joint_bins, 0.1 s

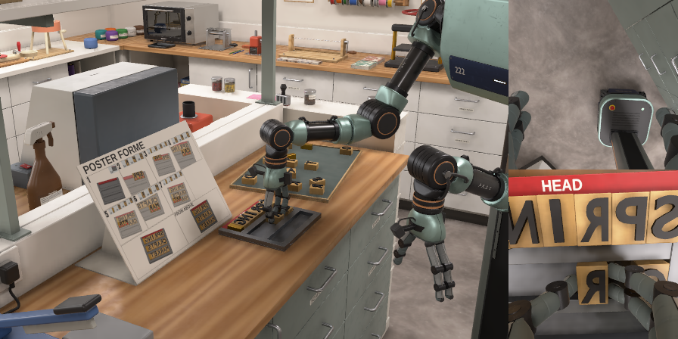R joints 27 2 68 2 -94 142, 562 -254 24, 0 0 -100, -80 -61 0, 26, tips 0 -22 145, 12 21 146, -12 21 147. L joints 17 8 96 8 -114 91, 497 282 107, 0 0 -100, 0 -100 0, 126, tips 0 75 145, 12 -74 147, -12 -74 147. Torso joints 846. Base. Camera 1261 1152 760, -38 -85 -36, -91 41 0

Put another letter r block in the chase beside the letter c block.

128 128 128 128 128 128 55 128 126 128 128 130 128 128 130 129 128 128 128 128 128 128 255 128 128 128 128 128 128 128 128 128 128 128 128 128
